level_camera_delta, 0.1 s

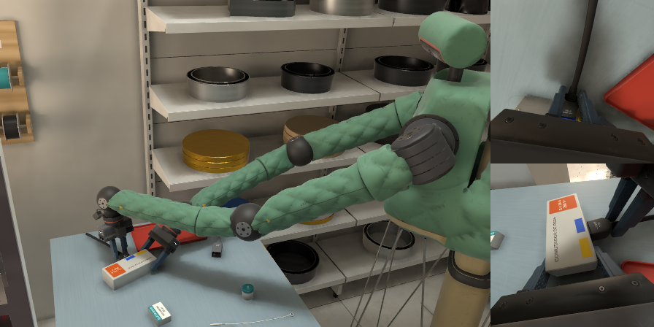R -289 1070 1328, -56 62 -54, -69 1 73, 76. L -388 1065 1360, 14 98 -15, 72 1 69, 25. Camera 1094, 2 45 89, 100 -5 0

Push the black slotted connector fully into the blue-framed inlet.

R496499505501504501490 L503502495501496499498
